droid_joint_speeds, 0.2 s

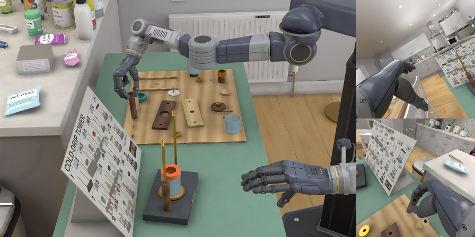R joints 62 88 90 40 -46 -97 -61, 304 -723 150, 22 38 -90, 86 -50 -1, 15, tips 15 32 124, 24 61 125, 7 62 126, -10 41 58, -21 40 52. L joints 6 73 -39 43 102 -48 -51, 711 -67 289, 26 -68 -69, -43 56 -71, 96, tips 15 12 123, 21 -106 124, 4 -106 125, -13 -107 122, -28 -104 102. Torso joints 516. Base. Camera 1501 203 1013, -72 -44 -54, -50 86 -3

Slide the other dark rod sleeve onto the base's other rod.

[0.01, 0.00, 0.00, -0.01, 0.00, 0.00, 0.00, 1.00, 0.000, 0.000, 0.000, 0.000, 0.000, 0.000, 0.000, 0.000, 0.000, 0.000, 0.000, 0.000, -0.002, 0.005, -0.005, 0.00, 0.00, 0.00, 0.00, 0.00, 0.00, 0.00, 0.00, 0.000, 0.000, 0.000, 0.000, 0.000, 0.000, 0.000, 0.000, 0.000, 0.000, 0.000, 0.000, 0.000, 0.000, 0.000, 0.000, 0.000, 0.000, 0.00]
